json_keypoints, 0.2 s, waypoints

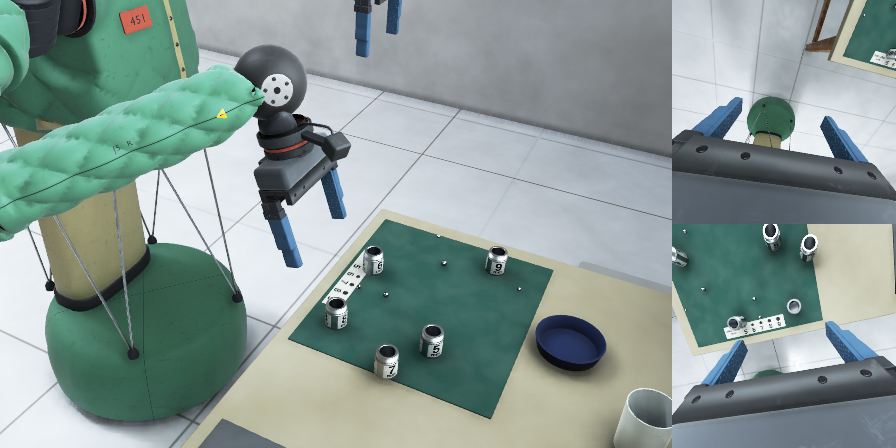R 739 -390 122, 30 1 -95, -1 -100 -2, 110. L 642 2 244, 0 0 -100, 0 -100 0, 110. Camera 1094 -1046 663, -36 73 -58, 89 46 2
{"right": {"points": [702.9, -392.1, 236.9, 739.4, -325.4, 123.5, 737.8, -455.4, 121.1]}, "left": {"points": [641.8, 2.0, 364.2, 641.6, -62.7, 244.1, 641.6, 67.3, 244.4]}}

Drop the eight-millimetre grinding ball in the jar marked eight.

{"right": {"points": [709.1, -378.2, 239.4, 745.7, -313.1, 125.2, 745.3, -443.1, 125.0]}, "left": {"points": [641.4, 1.9, 364.6, 641.4, -62.9, 244.5, 641.4, 67.1, 244.7]}}
